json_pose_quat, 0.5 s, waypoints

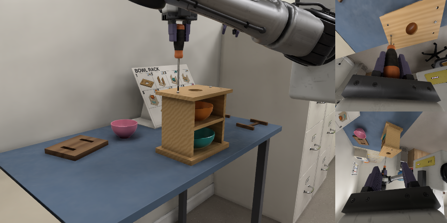R 451 -285 436, -11 67 -74, -90 -38 -21, 50. L 403 209 392, 0 0 -100, -56 -83 1, 29. Base. Camera -71 915 368, 57 -79 -24, -81 -59 1
{"right": {"position": [0.451, -0.285, 0.436], "rotation": [0.275, -0.796, 0.485, 0.235], "gripper": 0.050}, "left": {"position": [0.403, 0.209, 0.392], "rotation": [0.003, 0.956, -0.294, 0.000], "gripper": 0.029}, "base": [0.000, 0.000, 0.000]}

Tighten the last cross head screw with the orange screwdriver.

{"right": {"rotation": [0.276, -0.796, 0.484, 0.235]}, "left": {"position": [0.403, 0.208, 0.394], "rotation": [0.002, 0.972, 0.233, 0.001], "gripper": 0.000}}
